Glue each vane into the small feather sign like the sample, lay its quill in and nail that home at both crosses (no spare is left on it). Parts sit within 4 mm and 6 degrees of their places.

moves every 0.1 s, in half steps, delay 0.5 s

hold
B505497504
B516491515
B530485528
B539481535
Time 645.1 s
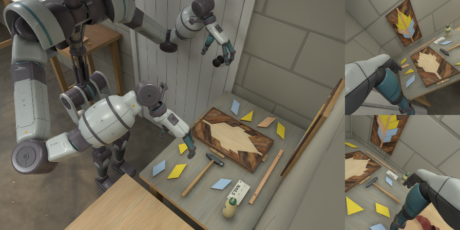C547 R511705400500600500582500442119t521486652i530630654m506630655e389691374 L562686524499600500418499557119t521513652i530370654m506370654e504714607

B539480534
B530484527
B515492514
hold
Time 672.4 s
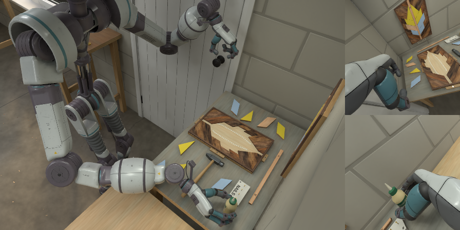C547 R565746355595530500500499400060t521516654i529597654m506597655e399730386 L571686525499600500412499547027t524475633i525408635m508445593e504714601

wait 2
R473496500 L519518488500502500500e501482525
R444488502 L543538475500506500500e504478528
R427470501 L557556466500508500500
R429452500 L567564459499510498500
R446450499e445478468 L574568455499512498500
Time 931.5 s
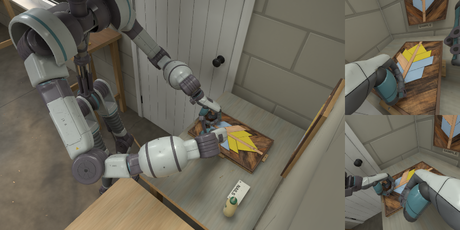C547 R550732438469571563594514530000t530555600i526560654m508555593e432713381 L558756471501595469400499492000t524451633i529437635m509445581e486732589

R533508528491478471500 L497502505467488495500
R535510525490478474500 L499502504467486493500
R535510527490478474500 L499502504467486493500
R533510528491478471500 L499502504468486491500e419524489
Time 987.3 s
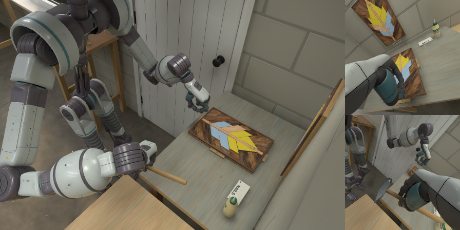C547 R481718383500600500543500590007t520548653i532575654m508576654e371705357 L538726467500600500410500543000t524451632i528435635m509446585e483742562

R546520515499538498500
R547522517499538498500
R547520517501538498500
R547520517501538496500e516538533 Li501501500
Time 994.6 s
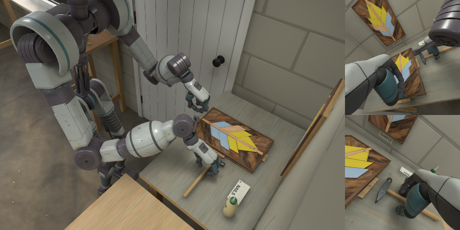C547 R547756405506600495575492434037t521528654i534586654m509586654e416744415 L537726467500600500410500543000t524451632i528434635m509446585e483742562

R500482500
hold
hold
R500500500
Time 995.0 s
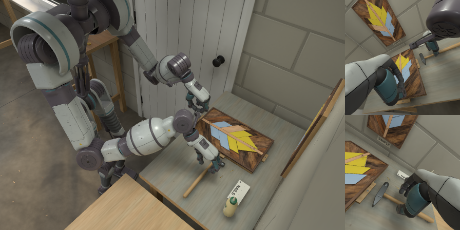C547 R547746405507600494575491434035t521530654i534586654m509586654e420742413 L538726467500600500410500543000t524451632i528434635m509446585e483742562

R499500498 L501502502500498500500
R493500483 L511514507499490498500t500501500i500499500m500500502
R485502465 L520526513499480498500t500505500i499494500m500501504
R478502448 L530538518499472496500t500507501i499491500m500502505
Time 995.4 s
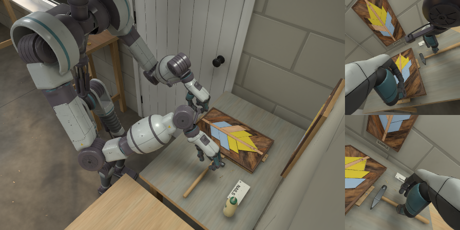C547 R547742405506600494575491434035t521530654i534586654m509586654e421742412 L538726467500600500410500543000t524451632i528434635m509446585e483742562

R477502442 L536544523496466495500i499492500m500501504
R479502450 L538548524496464495500t500504501m500500503
R485500465 L538546524498464494500m500499502
R494500481 L539546526500464494500m500499502
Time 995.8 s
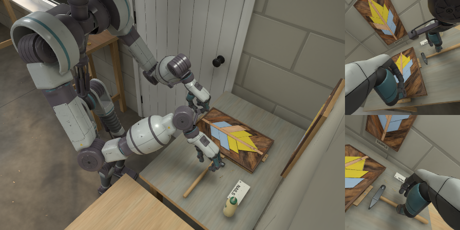C547 R546742401506600494575491434035t521530654i534586654m509586654e419742411 L540729468501600500407501536000t524453632i528432635m509446587e481743563

R498500494 L539546526500462494500
L538548524500462494500t501499500m500499501
L538544522500466492500e483506491
L530536518500472494500e489504493
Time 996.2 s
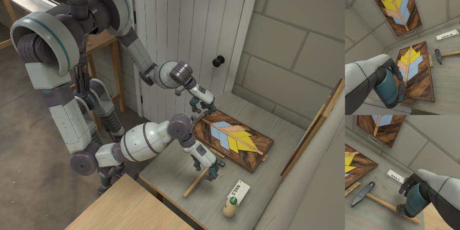C547 R542742391506600494575491434035t521530654i534586654m509586654e414741406 L548738473504600498401504512003t524459633i527424635m509447592e475746564

L520526513501480496500e493502492
L511516507499488498500
L505504503499496498500
L500500500
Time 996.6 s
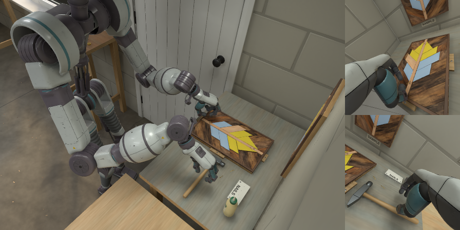C547 R541742390506600494575491434035t521530654i534586654m509586654e414741405 L556748479508600500401508485003t524459633i527424635m509446593e470748561

hold
L499502498
L502506493500510500500
L502510487500518500500
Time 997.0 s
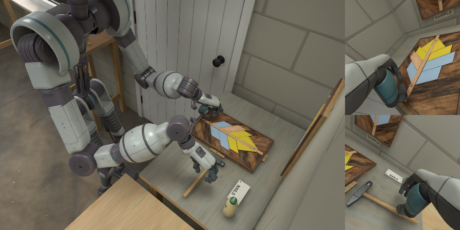C547 R541742390506600494575491434035t521530654i534586654m509586654e414741405 L559751481510600500404510475003t525458633i527424635m509446593e469748560

L502514485500524500500
L503516482500526500500
L502514487500520500500
L502512493500510500500
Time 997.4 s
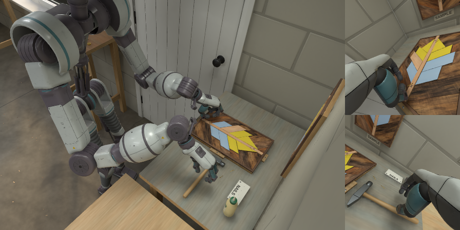C547 R541742390506600494575491434035t521530654i534586654m509586654e414741405 L559752480510599500403510478003t525458633i527424635m509446593e469748561

L501514498500504500500
L499516498
hold
L500504500
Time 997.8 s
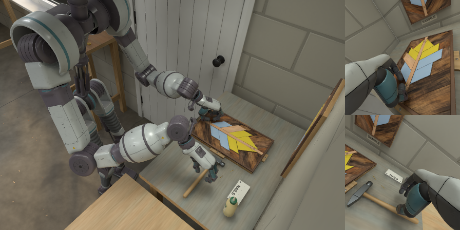C547 R541742390506600494575491434035t521530654i534586654m509586654e414741405 L560755477510599499401510494003t525458633i527424635m509446593e470747565

Lt500501500
hold
Li500499500
Lt500498501i500503500
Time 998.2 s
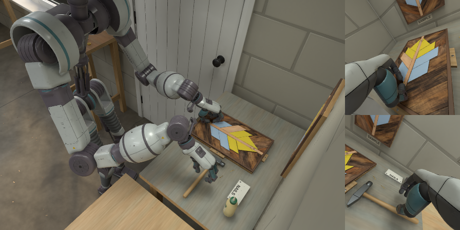C547 R541742390506600494575491434035t521530654i534586654m509586654e414741405 L560757476510599499401510496002t524458633i527424635m509446593e470747566

Lt500496501i500504500
hold
Lt500497500i501504500
Lt500497500i501504500
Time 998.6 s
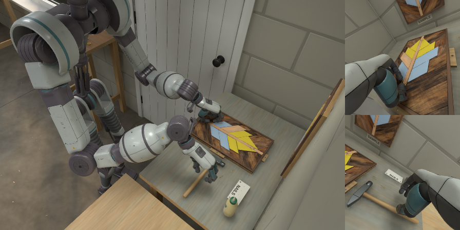C547 R541742390506600494575491434035t521530654i534586654m509586654e414741405 L560757476510599499401510496003t524458632i527424635m509446593e470747566

Li501504500
Lt500497501i500504500
Lt500497501i500504500
hold
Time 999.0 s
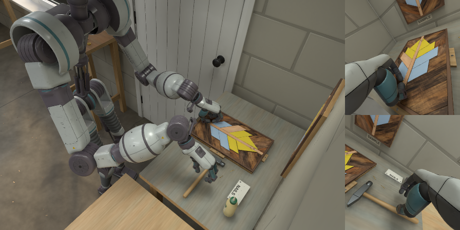C547 R541742390506600494575491434035t521530654i534586654m509586654e414741405 L560757476510599499401510496000t524454633i527428635m509446593e470747566

Lt500499499i500502499m500500499
Lt501497498i501504498m500500496
hold
Lt500497499m500500496
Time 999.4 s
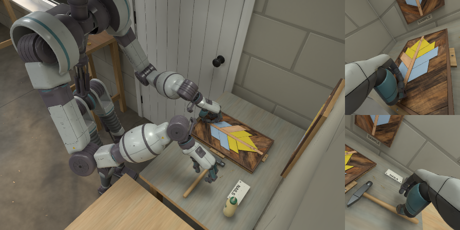C547 R541742390506600494575491434035t521530654i534586654m509586654e414741405 L560757476510599499401510496000t524451633i528433636m509446593e470747566

Lm500500496
Lm500500496
Lm500500496
Lm500500496
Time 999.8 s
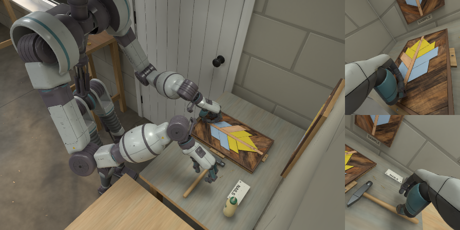C547 R541742390506600494575491434035t521530654i534586654m509586654e414741405 L560757476510599499401510496000t525450633i528434635m509446590e470747566

Lm500500496
Lm500499497
L500500500
L500498500
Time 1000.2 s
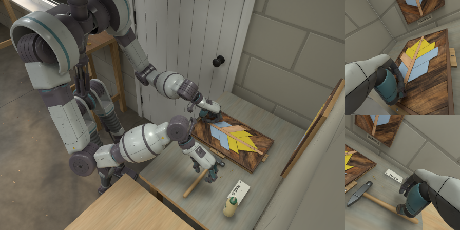C547 R541742390506600494575491434035t521530654i534586654m509586654e414741405 L560757476510599499401510496000t524450633i528434635m509445585e470747566

L500494500
L500490500t500498499i500502499m500500501
L500486500t500499499m500501502e509496503
L500482500m500501503
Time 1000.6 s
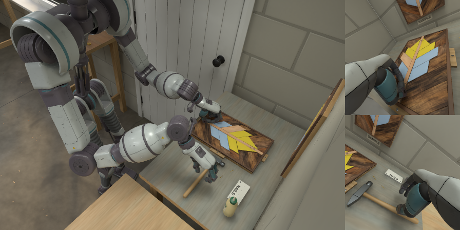C547 R541742390506600494575491434035t521530654i534586654m509586654e414741405 L560757476510599499401510496000t524450633i528434635m509445581e470747566

L500480500
L500480500
L500484500t501497499i501503499
Lm500500499
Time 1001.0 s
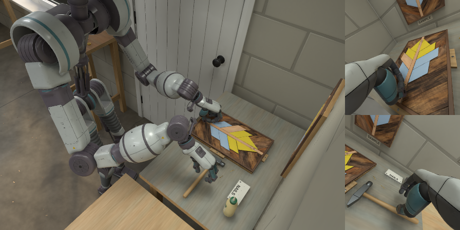C547 R541742390506600494575491434035t521530654i534586654m509586654e414741405 L560755476510599499401510496000t524450633i528434635m509445582e471747566

Lm500499498
Li500503498
Lt500499500i500502499m500500499
L502500508i500500499m500501502
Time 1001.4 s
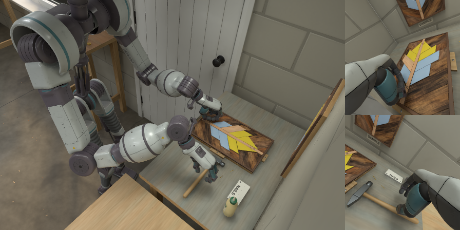C547 R541742390506600494575491434035t521530654i534586654m509586654e414741405 L560751476510599499401510496000t524451633i528434635m509445584e472746565

L503500518t500504500i500495500m500501506
L505500524t500507500i499491500m500501509
L502500522t500507500m500499508
L502500514m500500505
hold
Lm500500501
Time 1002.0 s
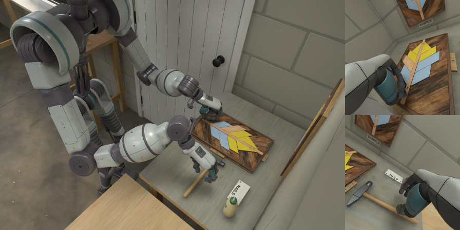C547 R541742390506600494575491434035t521530654i534586654m509586654e414741405 L560751477510599499401510496000t524451633i528434635m509446583e472746566

hold
hold
L501504496500496500500
L502510487500488500500
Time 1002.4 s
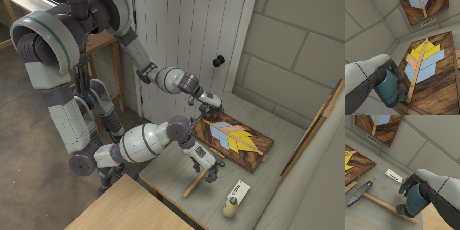C547 R541742390506600494575491434035t521530654i534586654m509586654e414741405 L561751481510599499401510496002t524458633i527425635m509446592e472746569

L502514479500480500500
L503518474500476500500
L502518479499480498500
L500514487500488500500
L501512496
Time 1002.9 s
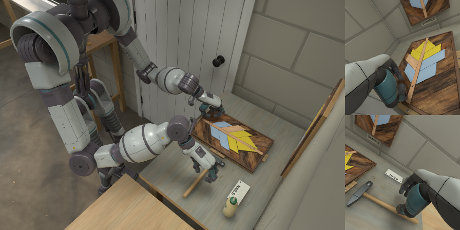C547 R541742390506600494575491434035t521530654i534586654m509586654e414741405 L561752480510599499401510494003t524458633i527425635m509446593e471746566

L502514499
L500512500e500500508
hold
hold
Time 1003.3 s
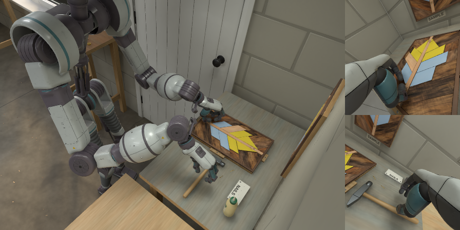C547 R541743390506600494575491434035t521530654i534586654m509586654e414741405 L562755476510599500403510479003t524458633i527425635m509446593e470748557

hold
Lt500497501i500504500
Lt500496501i500505500
Li500505500
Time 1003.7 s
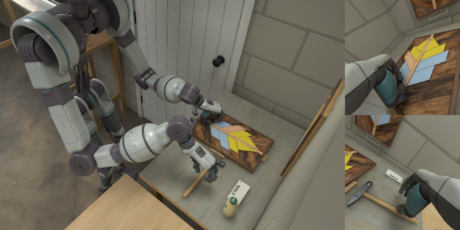C547 R541742390506600494575491434035t521530654i534586654m509586654e414741405 L562757475510599500403510478002t524458633i527425635m509446593e470748558

Lt500497500i500505500
Lt500497500i500505500
Lt500497500i500504500
Lt500497500i500501500
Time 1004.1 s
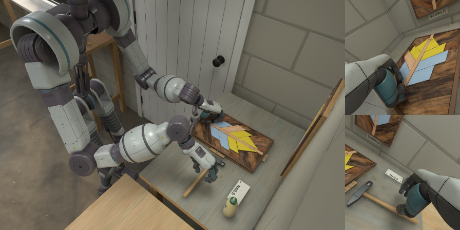C547 R541742390506600494575491434035t521530654i534586654m509586654e414741405 L562757475510600500403510478000t524456633i527427636m509446593e470748558

Lt500496500i500499500
Lt501499499i501502499m500500499
Lt501498498i501505498m500501496
hold
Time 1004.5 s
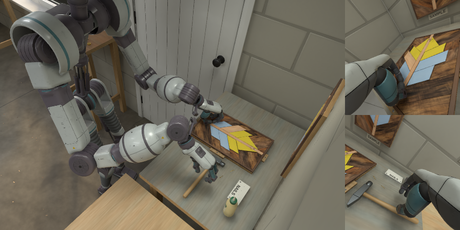C547 R541742390506600494575491434035t521530654i534586654m509586654e414741405 L562757475510599500403510478000t524452633i528433636m509446593e470748558

Lm500500496
L500502500i500503499m500500496
L500500500m500500496
L500498500m500500496
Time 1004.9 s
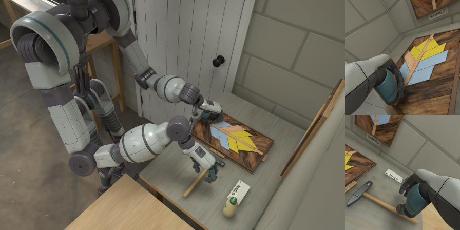C547 R541742390506600494575491434035t521530654i534586654m509586654e414741405 L562757475510599500403510478000t524451633i528433635m509446592e470748558

L500494500
L500490500t500498500m500499497
L500486500t500499500i500502499m500499499
L500484500m500500501
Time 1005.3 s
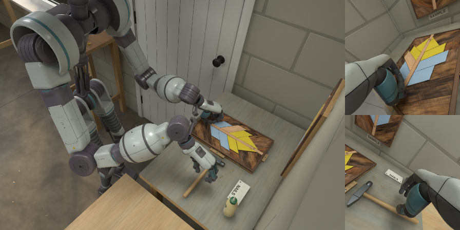C547 R541742390506600494575491434035t521530654i534586654m509586654e414741405 L562757475510599500403510478000t524452633i528435635m509446587e470748558

L500480500m500500502
L500478500
L500484500t500498499m500500501
hold
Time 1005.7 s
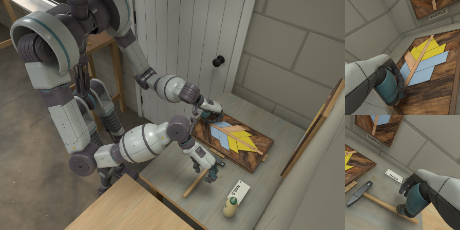C547 R541742390506600494575491434035t521530654i534586654m509586654e414741405 L562756475510599500403510478000t524452633i528435635m509445583e470748557

hold
L501500502t501498499i501503499m500500499
L500502515i500501499m500500501
L502504527t500502500i499496500m500500503
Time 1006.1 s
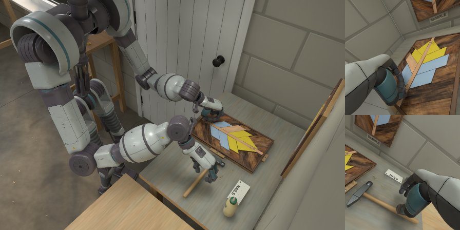C547 R541742390506600494575491434035t521530654i534586654m509586654e414741405 L562751475510599500403510478000t524452633i528435635m509445584e472747556

L500506529t500506500i499491500m500500507
L501504523t500506500i499491500m500500507
L500502515m500501504
Lm500500502
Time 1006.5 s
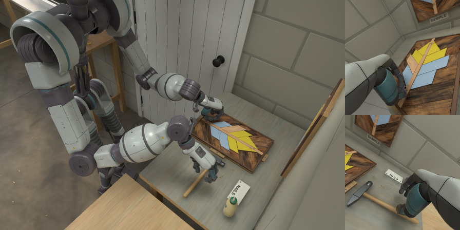C547 R541742390506600494575491434035t521530654i534586654m509586654e414741405 L562751477510599500403510478000t524452633i528435635m509446584e471747557

hold
hold
L501502496510500499500
L500502492520502498500e528490490
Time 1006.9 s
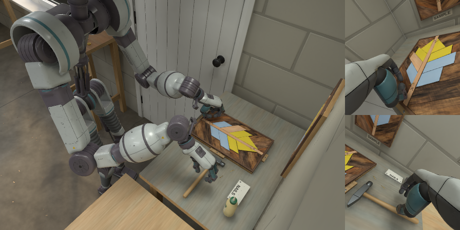C547 R541742390506600494575491434035t521530654i534586654m509586654e414741405 L562752482510599500403510478001t524457633i527426635m509446592e470748561

L500500487528502496500e538486487
L500500487534504496500
L500502487537504497500
L500504487535504498500e520494463
L500504485535504498500e505502455
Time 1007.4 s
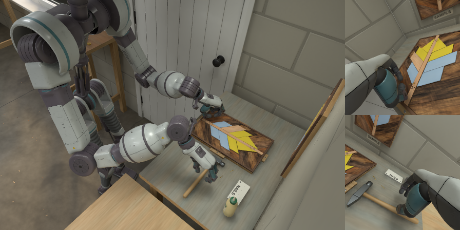C547 R541742390506600494575491434035t521530654i534586654m509586654e414741405 L562752481510599505403511479002t524458633i527425635m509446593e472747560

R500500500 L498504486534504496500e507498460
L498502486534504496500e506498463
L501502489534504496500e499500463
L499506490529502498500e500500471
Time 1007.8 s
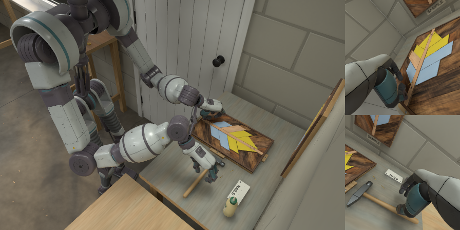C547 R541742390506600494575491434035t521530654i534586654m509586654e414741405 L562752480513595529403518485002t524458633i527425635m509446593e480744555

L500502492520502498500
hold
hold
L499502502500500500500
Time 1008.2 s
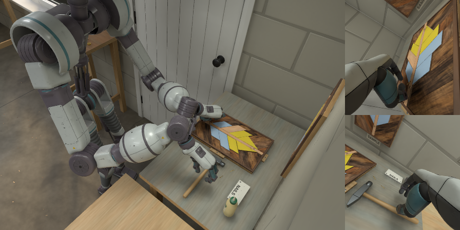C547 R541742390506600494575491434035t521530654i534586654m509586654e414741405 L562752478517584551403523493002t524458633i527425635m509446593e480744546

L500500500
hold
L500506500
L500514500
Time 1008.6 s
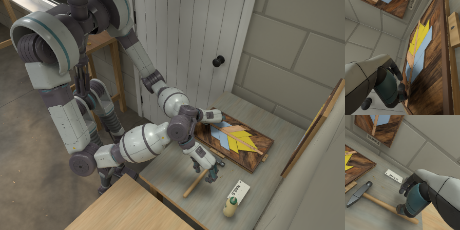C547 R541743390506600494575491434035t521530654i534586654m509586654e414741405 L562753477518577561403524498002t524458633i527425635m509446593e481744544

L501518502
L502514501500502500500
hold
L500506500t501501501
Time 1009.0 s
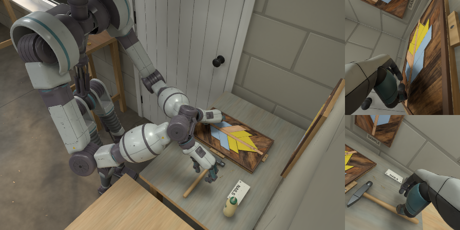C547 R541742390506600494575491434035t521530654i534586654m509586654e414741405 L562753477518577561403525498002t524458633i527425635m509446593e481744544

L501506502t501499501i500502500
Lt501496501i500505500
hold
Li501505500
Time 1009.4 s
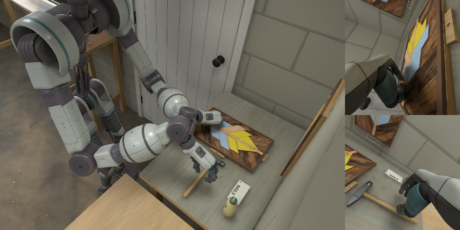C547 R541742390506600494575491434035t521530654i534586654m509586654e414741405 L562755477518577561403525498002t523458632i527425635m509446593e480744545

Lt502498501i501505500
Lt501498501i500505500
Lt501497501i500503500
Lt501497501
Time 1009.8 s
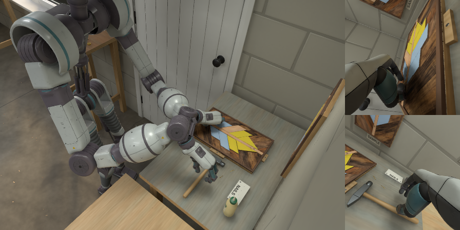C547 R541743390506600494575491434035t521530654i534586654m509586654e414741405 L562756477518577561403524498000t523455632i527428636m509446593e480744545

Lt501501500
Lt502499499i501504498m500500498
Lt502498499i501505498m500501496
Li501504498
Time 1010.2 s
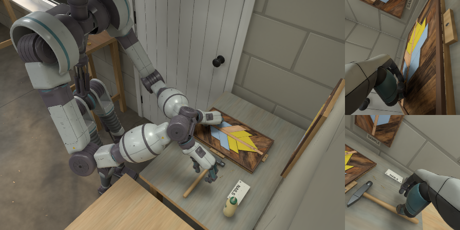C547 R541742390506600494575491434035t521530654i534586654m509586654e414741405 L562756477518577561403524498000t523452633i528434636m509446593e480744545

Lm500500496
Lt501499500i500501499m500500496
L500500500m500500496
L500498500m500499498
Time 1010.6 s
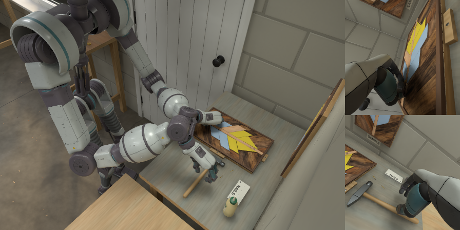C547 R541742390506600494575491434035t521530654i534586654m509586654e414741405 L562756477518577561403524498000t523451632i528435636m509446591e480744545

L500494500
L500488500
L500486500t501499499
L500484500
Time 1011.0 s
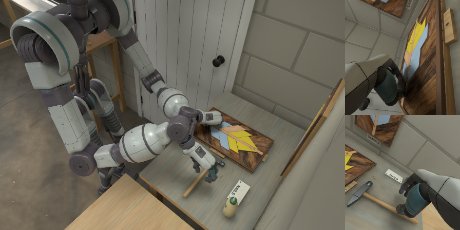C547 R541742390506600494575491434035t521530654i534586654m509586654e414741405 L562756477518577561403524498000t523451633i528435635m509446586e480744545

L500484500
L500484500
hold
Lt501499500
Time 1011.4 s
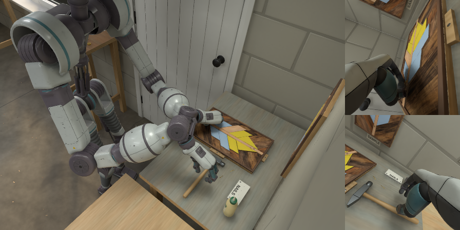C547 R541742390506600494575491434035t521530654i534586654m509586654e414741405 L563754477518577561403524498000t523451633i528435635m509445585e481744545

Li501501499
hold
L500500500498500501500i500501499m500500501
L500502500493500504500t500501500i499498500m500500502
